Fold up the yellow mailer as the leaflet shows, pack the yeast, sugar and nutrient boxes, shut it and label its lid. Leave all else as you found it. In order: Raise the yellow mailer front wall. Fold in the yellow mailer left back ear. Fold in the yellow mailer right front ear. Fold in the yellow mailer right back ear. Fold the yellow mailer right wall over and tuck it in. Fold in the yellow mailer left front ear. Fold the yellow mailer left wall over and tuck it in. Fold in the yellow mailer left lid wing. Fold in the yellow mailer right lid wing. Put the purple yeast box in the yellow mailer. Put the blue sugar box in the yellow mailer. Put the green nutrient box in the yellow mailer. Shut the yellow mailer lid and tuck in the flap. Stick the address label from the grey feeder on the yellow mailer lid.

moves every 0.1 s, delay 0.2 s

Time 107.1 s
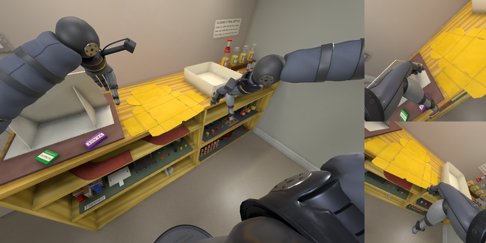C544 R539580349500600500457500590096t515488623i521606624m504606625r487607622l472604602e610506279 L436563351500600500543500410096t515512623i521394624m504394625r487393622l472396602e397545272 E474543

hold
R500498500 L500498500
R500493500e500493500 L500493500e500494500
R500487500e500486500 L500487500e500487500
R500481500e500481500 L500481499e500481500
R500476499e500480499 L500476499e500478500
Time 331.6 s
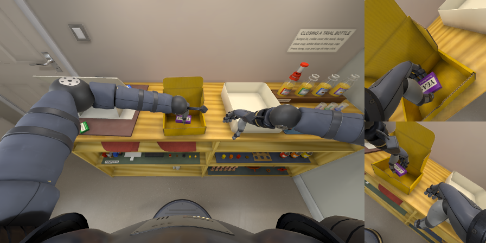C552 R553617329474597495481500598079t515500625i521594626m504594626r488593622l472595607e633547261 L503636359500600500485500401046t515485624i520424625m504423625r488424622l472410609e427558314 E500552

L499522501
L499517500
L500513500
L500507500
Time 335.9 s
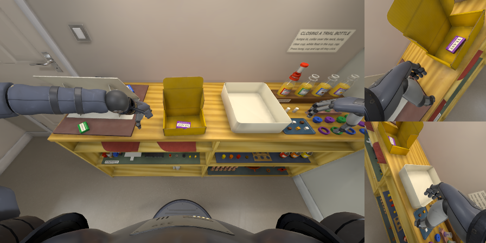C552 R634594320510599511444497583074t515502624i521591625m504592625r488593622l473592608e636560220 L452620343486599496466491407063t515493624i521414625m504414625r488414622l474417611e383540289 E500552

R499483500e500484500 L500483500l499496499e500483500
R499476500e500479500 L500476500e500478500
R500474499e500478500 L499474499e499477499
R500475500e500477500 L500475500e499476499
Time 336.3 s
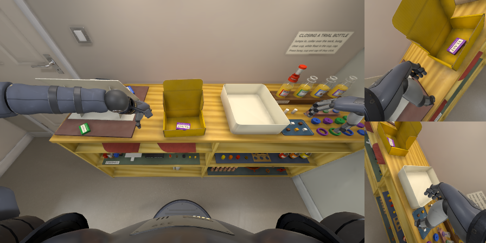C552 R634593320510599511444497583074t515502624i521591625m504592625r488593622l473592608e636560220 L452619343486599496466491407063t515493624i521414625m504414625r488414622l474418611e382540289 E500552

R500478500e500478499 L500478500e500478500
R500480500e500479499 L500480500e500479500
R500483500e500481499 L500484500e500482501
R500491500e500485499 L500491500e501487502
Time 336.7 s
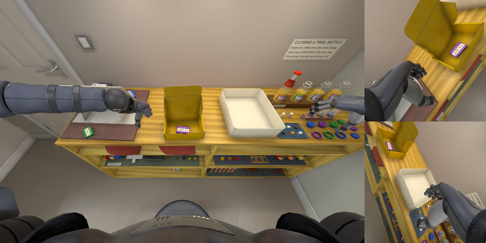C552 R634593320510599511444497583074t515502624i521591625m504592625r488593622l473592608e636561220 L452618343486599496466491407063t515493624i521414625m504414625r488414622l474417611e382541288 E500552

hold
hold
hold
hold
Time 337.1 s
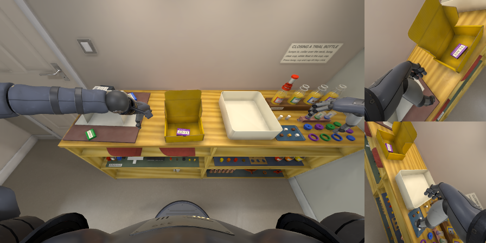C552 R634595320510599511444497583074t515502624i521591625m504592625r488593622l473592608e636560220 L452620343486599496466491407063t515493624i521414625m504414625r488414622l474417611e382541289 E500552

hold
B501500503
B503500509
B505500517
R499500501 B507500525
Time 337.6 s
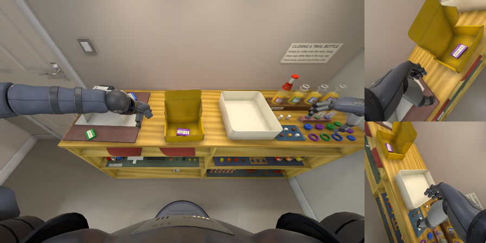C552 R634595320510599511444497583074t515502624i521591625m504592625r488593622l473592608e636560221 L452620343486599496466491407063t515493624i521414625m504414625r488414622l474417611e382540289 E500552

R498500502 B509500533
L498501500 B511500540
B514501547
B516501553
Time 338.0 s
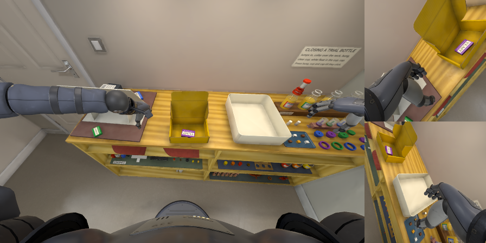C552 R634595320510599511444496583074t515502624i521591625m504592625r488593622l473592608e636560223 L452620343485599496466491407063t515493624i521414625m504414625r488414622l474417611e381540288 E500552

R499500501 B517501558
B518501563
R499499501 B520501569
L499499499 B521502573
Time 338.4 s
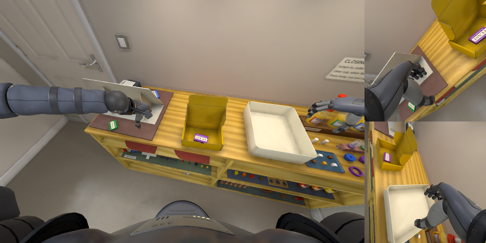C552 R634595320510599511444497583074t515502624i521591625m504592625r488593622l473592608e636560220 L452620343485599496466491407063t515493624i521414625m504414625r488414622l474417611e382541289 E500552

B522502577
R498500500500499500500 L498500500 B523502580
B524502581
B525502583
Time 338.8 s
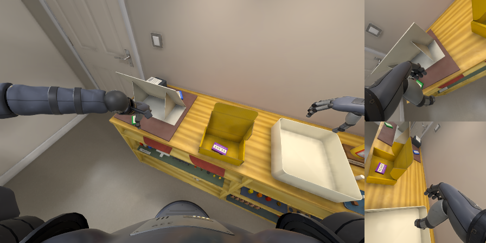C552 R634595321510599511444497583074t515502624i521591625m504592625r488593622l473592608e636559220 L452620342485599496466491407063t515493624i521414625m504414625r488414622l474417611e382540289 E500552

R500499500 B525502584
B525502585
R499499500 B524502585
B524502583
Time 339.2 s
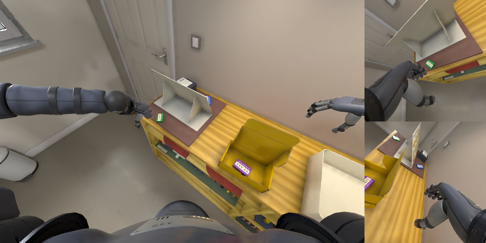C552 R634595321509599511443497582074t515502624i521591625m504592625r488593622l473592608e636559226 L452620342486599496466491407063t515493624i521414625m504414625r488414622l474417611e379540286 E500552

B524502581
B523502578
B522502575
B521502571
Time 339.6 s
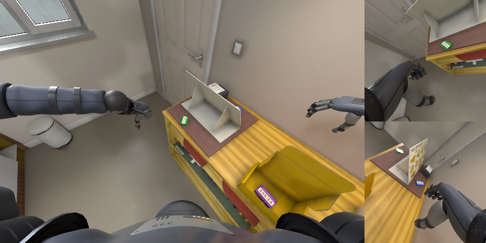C552 R634594321510599511443497582074t515502624i521591625m504592625r488593622l473592608e636559225 L452620342486599496466491407063t515493624i521414625m504414625r488414622l474417611e380541286 E500552

B519502567
B517502562
R500499498 B516502556
L501499499 B515501549
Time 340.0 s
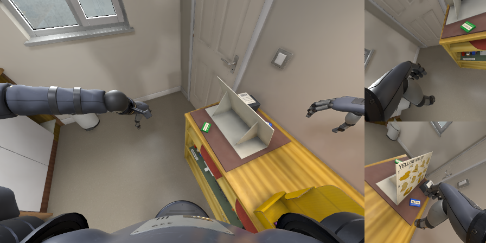C552 R634595321510599510443497582074t515502624i521591625m504592625r488593622l473592608e636559224 L452620342486599496466491407063t515493624i521414625m504414625r488414622l474417611e380540286 E500552

R501500499 B513501542
L501500500 B510501537
R501500498 B508501531
B506501523
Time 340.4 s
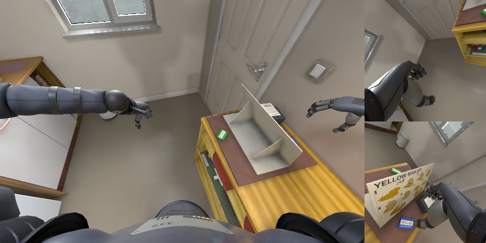C552 R634594320510599511443497582074t515502624i521591625m504592625r488593622l473592608e636559220 L452620342486599496466491407063t515493624i521414625m504414625r488414622l474417611e382540288 E500552

L500499499 B504501515
R501500499501501500500 L502499500
hold
R501500499500500500500
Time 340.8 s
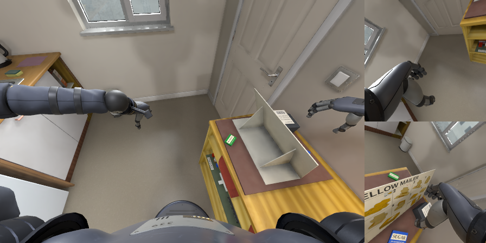C552 R634594320510599511443497582074t515502624i521591625m504592625r488593622l473592608e636560219 L452620343486599496466491407063t515493624i521414625m504414625r488414622l474417611e383540289 E500552

hold
hold
hold
hold
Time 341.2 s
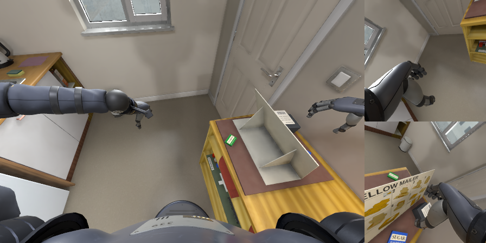C552 R634595320510599511444496583074t515502624i521591625m504592625r488593622l473592608e636560220 L452620343485599496466491407063t515493624i521414625m504414625r488414622l474417611e382540289 E500552

hold
hold
B500500500 E495499
E476496
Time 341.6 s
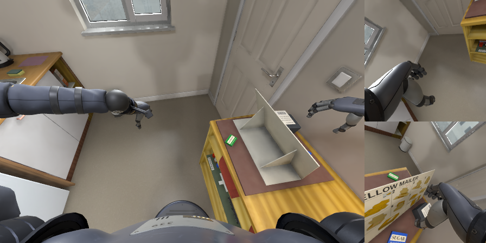C552 R634595320510599511444497583074t515502624i521591625m504592625r488593622l473592608e636560220 L452620343486599496466491407063t515493624i521414625m504414625r488414622l474417611e382540289 E500552

E446492
E412487
E383483
E363481
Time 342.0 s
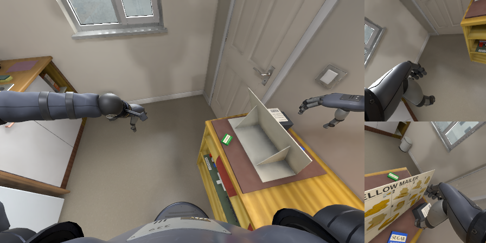C551 R621595336508599512434497575074t515502624i521591625m504592625r488593622l473592608e636560237 L438620336486599494478491403063t515493624i521414625m504414625r488414622l474417611e376541274 E493551

E357480
E365481
E386484
E418488
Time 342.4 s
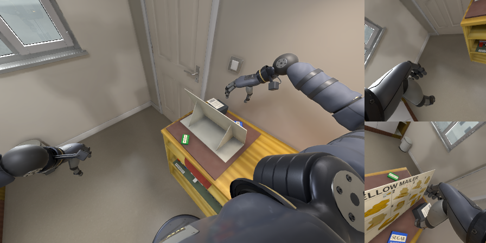C546 R544597384501599515404496528074t515502624i521591625m504592625r488593622l473592608e610562308 L390622285492599487533491406063t515493624i521414625m504414625r488414622l474417611e370543199 E460546

hold
hold
hold
hold
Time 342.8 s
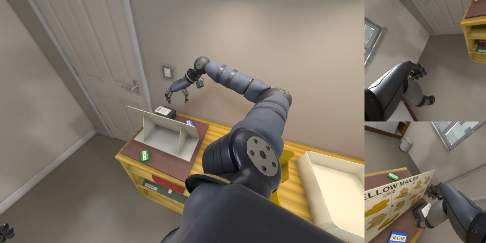C544 R488598390496599514400496494074t515502624i521591625m504592625r488593622l473592608e576563340 L376623245496599485563491423063t515493624i521414625m504414625r488414622l474417611e387544157 E441543

hold
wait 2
R514512519504495500500
R528525538508491500500
R534533545509490500500
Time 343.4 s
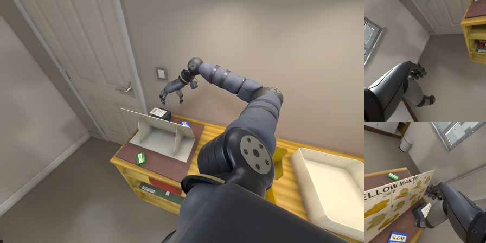C543 R486598390495599515400496491074t515502624i521591625m504592625r488593622l473592608e574563341 L376623243497599485564491424063t515493624i521414625m504414625r488414622l474417611e388544156 E440543

R532534541509490500500
R526536534508492500500
R519539526506494499500e491502506
R511542517e489497508
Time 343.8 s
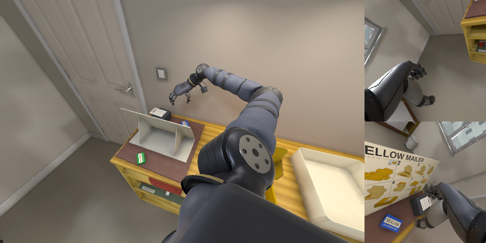C543 R500612408492596526403498477074t515502624i521591625m504592625r488593622l473592608e573563342 L376623243496599485564491424063t515493624i521414625m504414625r488414622l474417611e388544155 E440543

R507544512502499500500e486488512
R506548509e481485514
R505545508
R502527505
